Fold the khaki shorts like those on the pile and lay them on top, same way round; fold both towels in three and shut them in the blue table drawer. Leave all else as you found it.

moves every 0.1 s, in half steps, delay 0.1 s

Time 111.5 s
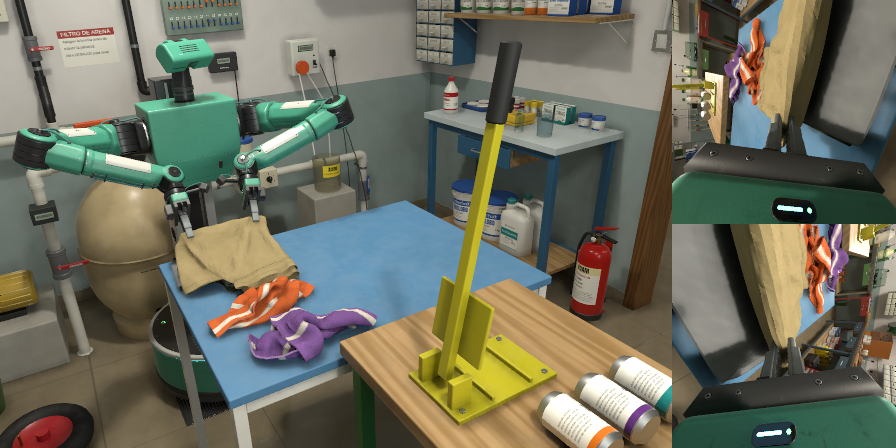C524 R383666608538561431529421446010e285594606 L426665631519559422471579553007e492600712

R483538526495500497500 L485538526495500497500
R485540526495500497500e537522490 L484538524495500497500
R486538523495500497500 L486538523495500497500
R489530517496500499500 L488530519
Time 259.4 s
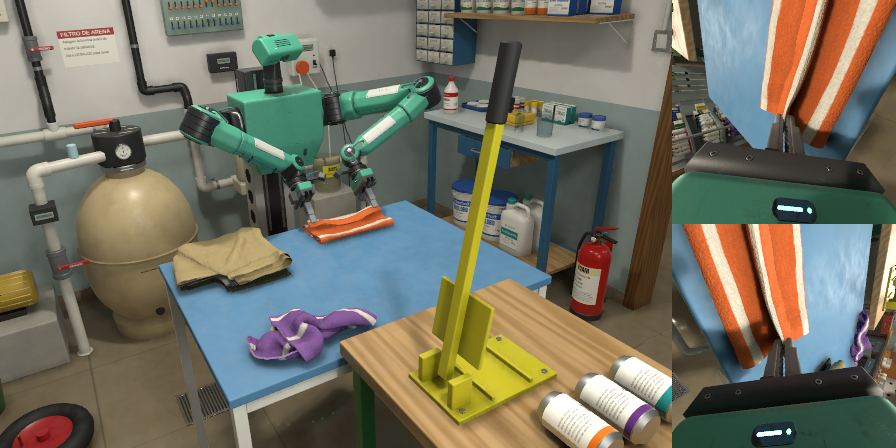C524 R471680661534571438534430438004e391589648 L522680687534571438466571562004e576595757

hold
hold
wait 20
R500498498500500498510 L502498500500500500510
R501498496 L503498495
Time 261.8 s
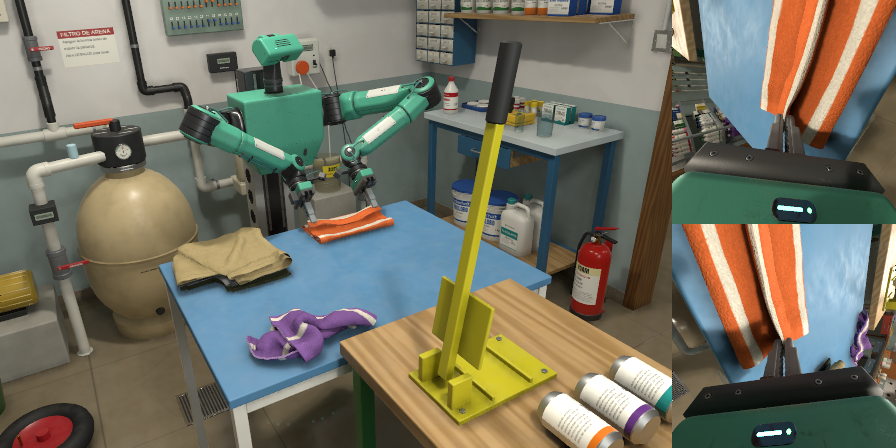C524 R471680661534571438534430438004e391589648 L522680687534571438466571562008e576595757

R503496495 L503496495
R503494495500500500508 L501494496500500500508
R502492498 L501494496
R500492498500500500509 L500492498500500500509
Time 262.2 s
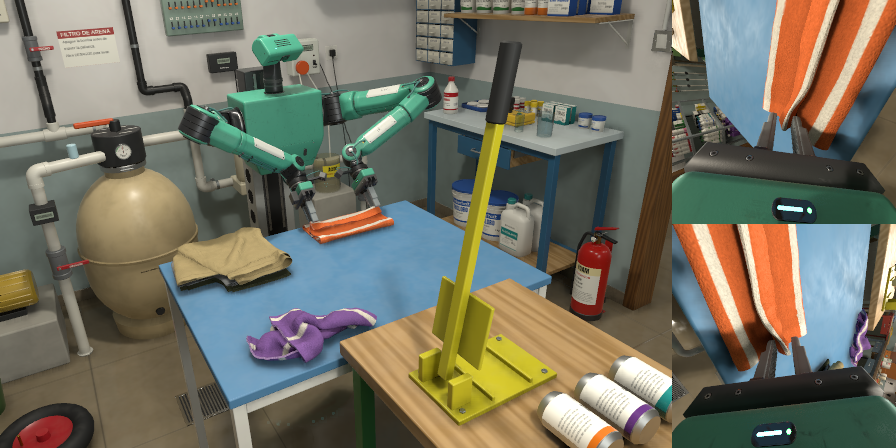C524 R472680659534571438534429438022e390589648 L523680686534571438466571562022e576595758

R500492498 L500492500
R498490502500500500506 L498490502500500500506
R493482514502500502500 L493482514502500502500
R485474526505500503503e493474507 L485474526505500503503
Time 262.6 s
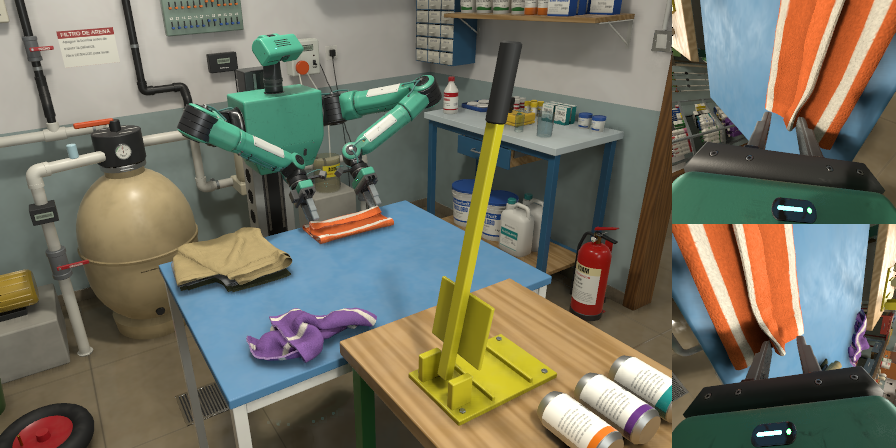C524 R471677660533572439534430437037e389587648 L523678686534571439465570563037e576593759

R482468532507500505500e490468510 L482466532507500503500
R482464534511500506500e484466511 L482464532511500506500e497464517
R487464525518500509500 L486464523518500509500e496458521
R491466514523500514500 L491466514525500511500e499456525
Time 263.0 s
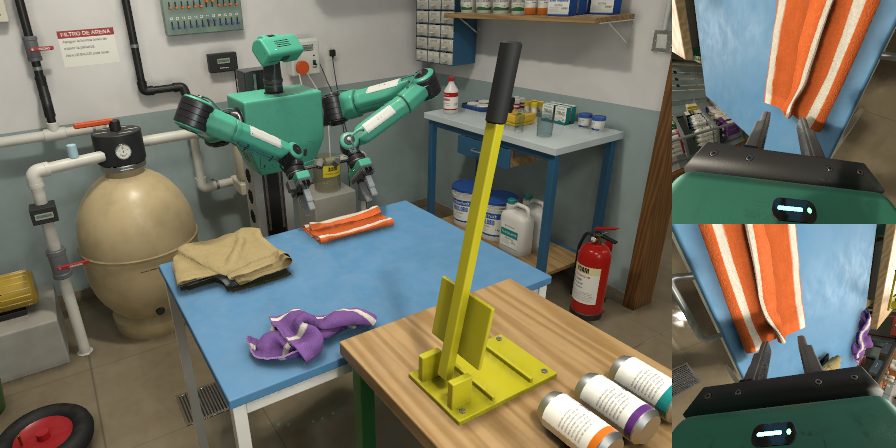C524 R468671666531577444537436433040e387582650 L520671692531576443463565567040e576588761

R494466509528500515500 L494466509528500515500e497462525
R496464509528500515500 L496464509528500515500
R496464509527500513500 L496464509528500515500
R497464505528500515500 L497464505528500515500
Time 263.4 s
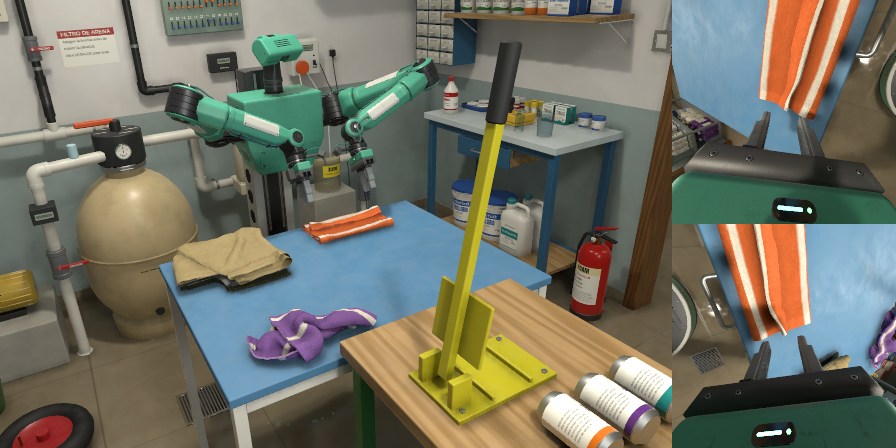C524 R467664668522589459543454422040e380574653 L519664694523589460458546578040e575580767

R501464496528500515500 L501466496526500515500
R505466487528500515500 L508466488526498515500
R510466480528500515500 L512464479528498515500
R513466475525500513500 L512466477528500515500
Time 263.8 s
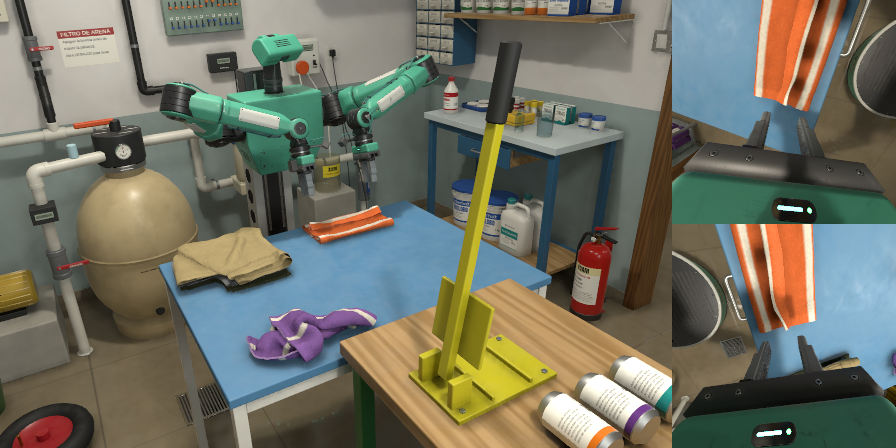C524 R468656665510598481547479414040e376573654 L520656692511598481453522585040e574577769

R512472479520500510500e512504498 L510472480521500512500
R507478486514500507500 L509480486514500507500
R503488493507500505500 L505488493507500503500
hold
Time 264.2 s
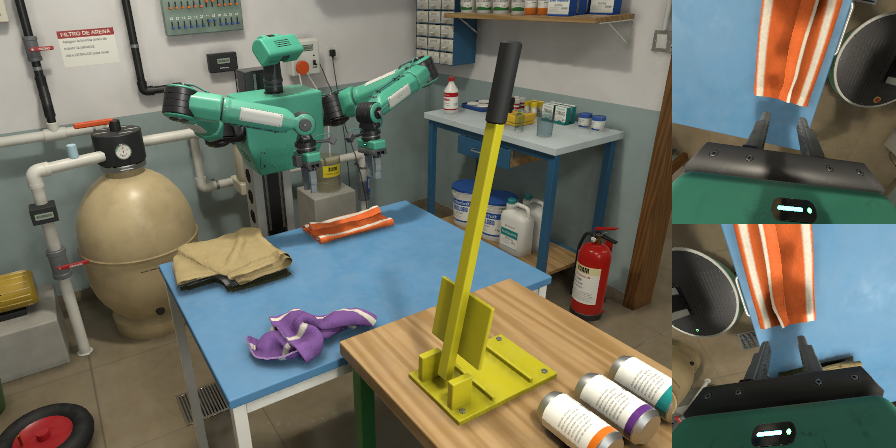C524 R471651661504600492548491413040e378574653 L522651688504600492452509587040e574577766

L496498503500500500500
Le498496498
R498498502
hold
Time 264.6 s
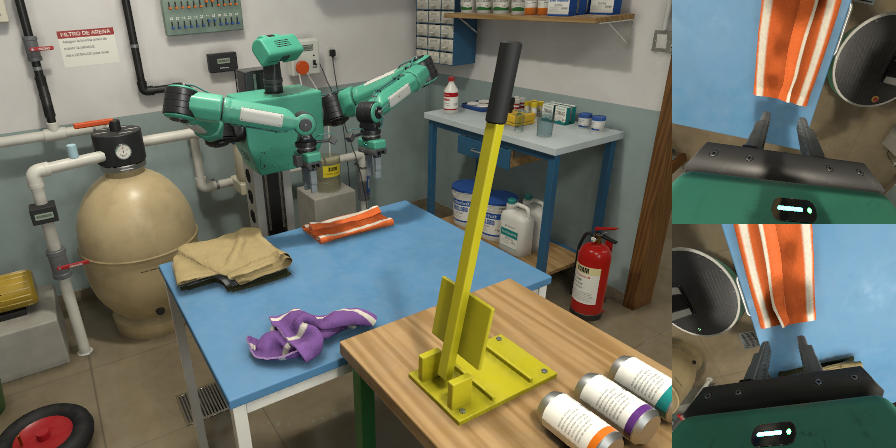C524 R470651661504600492548492413040e378574653 L522651688504600492452509587040e573576766

R500500500500500500497 L500500500500500500497
R504508497 L499508494
R509518494502500502496 L500518488502500502496
R516530489504500501500 L500530480504500501500
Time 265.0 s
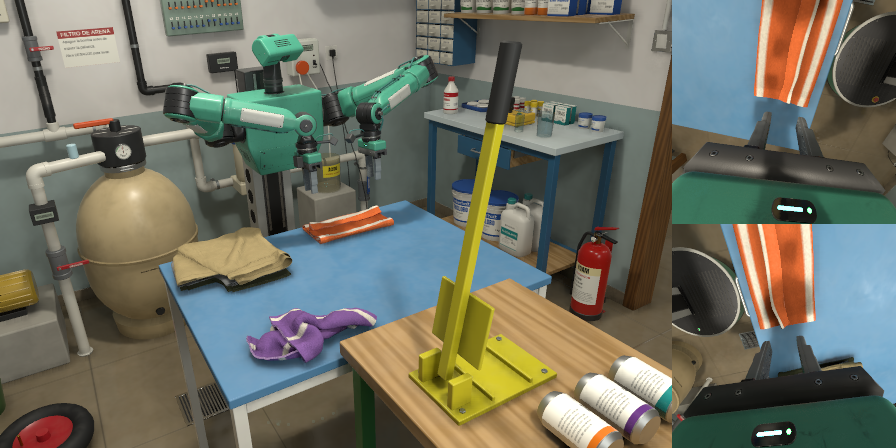C524 R471653661504600493548492413033e379574653 L522653687504600493452508587033e573577765

R521538483504500501495 L499538474505500503495
R523542483505500503500 L498542472505500503500
R522542485505500503495 L498542472505500503495e488522462
R520542488507500503500 L499542474505500503500
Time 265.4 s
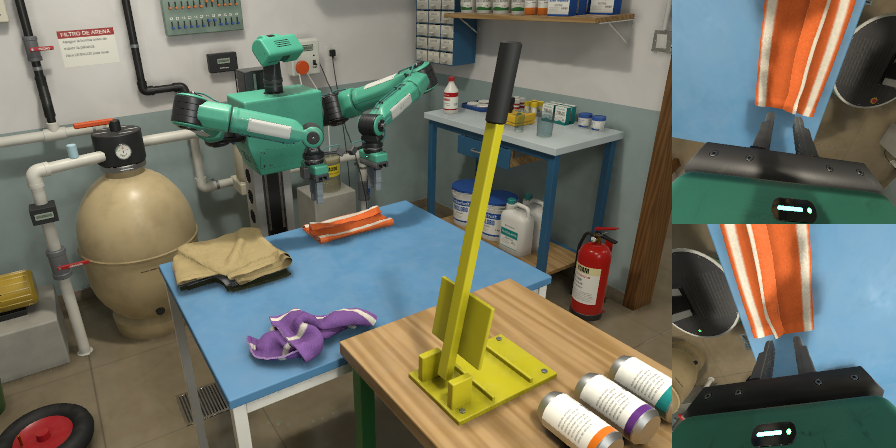C524 R476661657501600497548496412023e384580651 L522661681502600497452504588023e572582759

R520542486507500503493 L499542476507500503493
R518542486507500503500 L500544480507500503500
R514546487507500503500e529530494 L502546481507500505500
R508546488507500503500 L503546485507500505500
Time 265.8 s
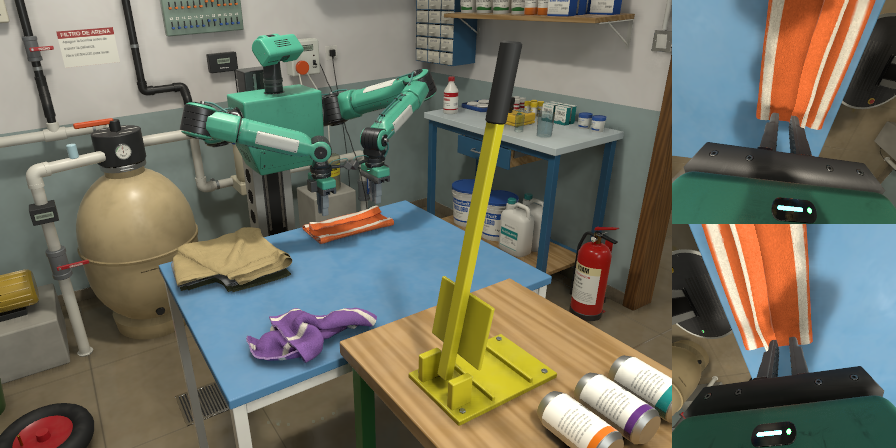C524 R480671654499600502548502412016e391586649 L522671676499600502452498588016e570587751

R506548491507500503497 L504548489507500503497
R503550493505500503500 L503548493505500503500e493532477
R501548496505500503500 L504546497505500503500e494528481
R500536500 L502538500
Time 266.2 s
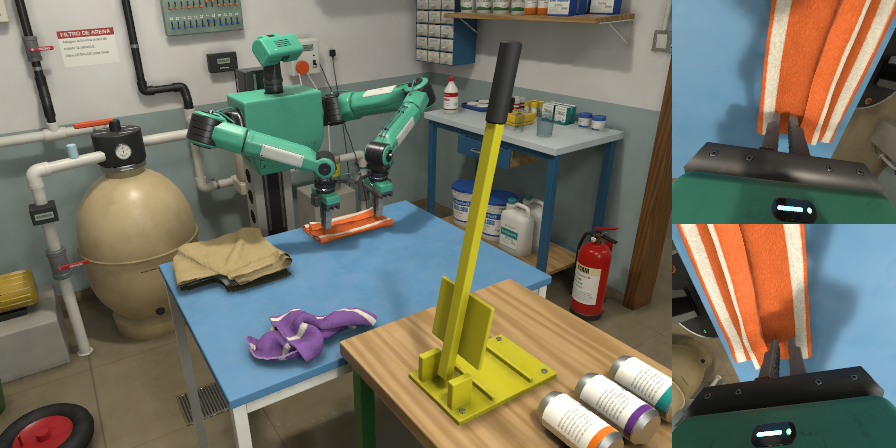C524 R482683652496600507548508413013e396595647 L523683673496600507452492587013e568595746

R500526502 L498526502
R498512502500500500500 L498512502
hold
hold
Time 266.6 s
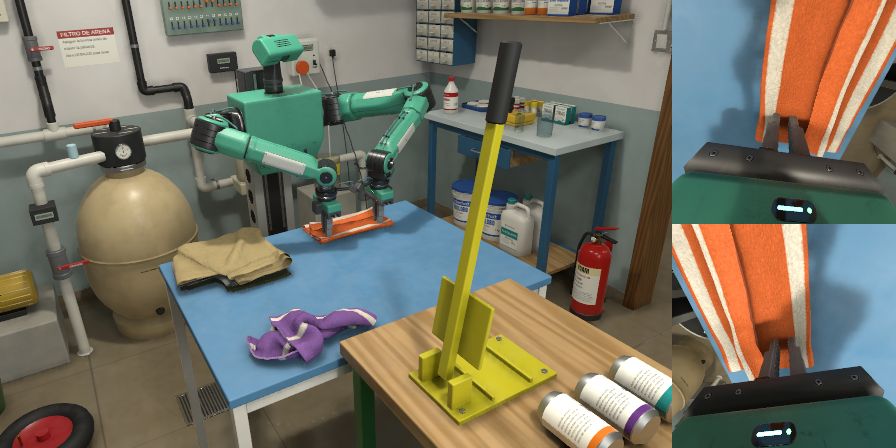C524 R482686652496600508548509413013e397597647 L523687673496600508452491587013e568597745

hold
R498500502500500500504 L498498502500500500504
R497498505500500500511 L497498505500500500511
R495498507 L495498507
R495498507500500500508 L495498507500500500508
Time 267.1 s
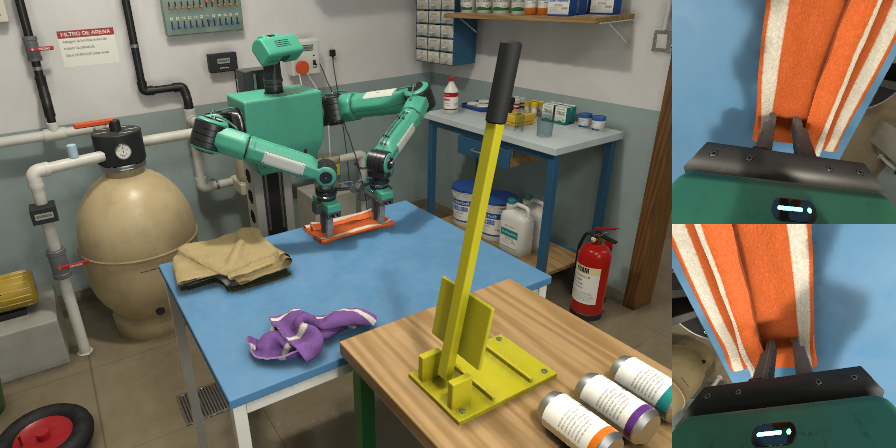C524 R482686652496600508548509413024e397597647 L523686673496600508452491587024e568597745

R494498509 L494498509
R494498509500500500507 L494498509500500500507
R496498509 L494500509
R496498509500500500507 L496498509500500500507
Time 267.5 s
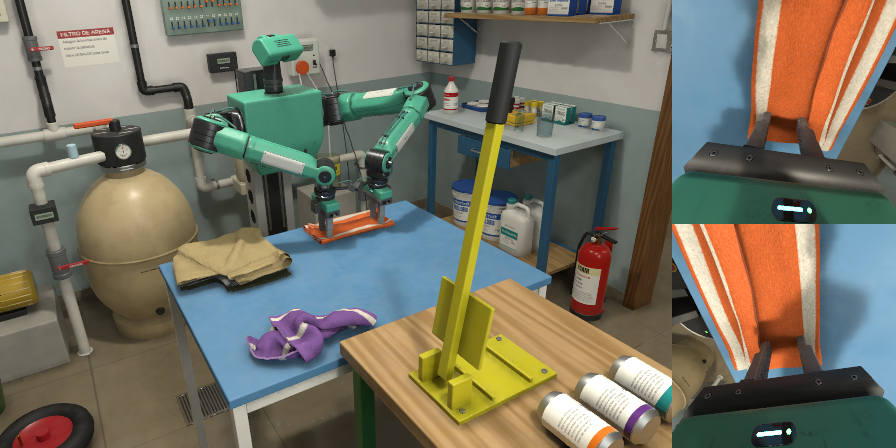C524 R481686654496600508548509413039e396596647 L522686675496600508452491587039e569597746

R496498509 L496498509
R494498509500500500508 L494498509500500500508
R494498509 L494498509
R496498509500500500507 L494498509500500500507
